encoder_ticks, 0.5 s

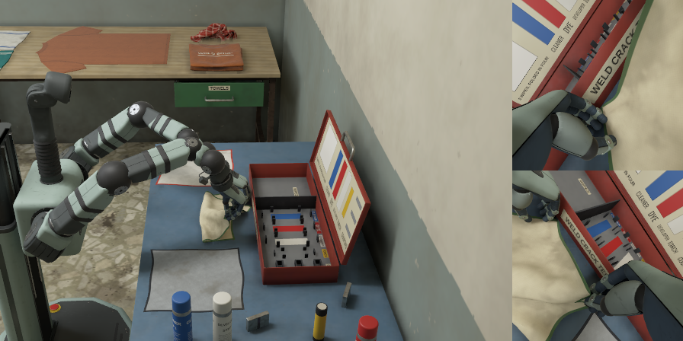R joints 140 5 39 56 58 -52 -42, 588 -133 89, -26 0 -96, 96 13 -26, 0, tips 12 38 104, 19 46 107, 4 34 103, -11 38 102. L joints 129 10 59 74 52 -9 -30, 630 41 14, 7 -2 -100, -98 18 -8, 18, tips 12 -23 104, 18 -55 105, 3 -54 105, -10 -55 102. Torso joints 455. Base. Camera 528 -1606 1132, 8 85 -52, 100 -8 3
3636,2106,2491,2685,2709,1456,1572,0,12,38,104,19,46,107,4,34,103,-11,38,102,3514,2157,2717,2894,2644,1948,1711,18,12,-23,104,18,-55,105,3,-54,105,-10,-55,102,455,0,0,2048

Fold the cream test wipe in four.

3635,2106,2491,2684,2709,1455,1572,0,18,73,81,15,20,93,5,27,98,-10,38,102,3513,2157,2717,2895,2643,1951,1711,2,12,-31,104,18,-43,106,3,-47,105,-10,-44,102,455,0,0,2048
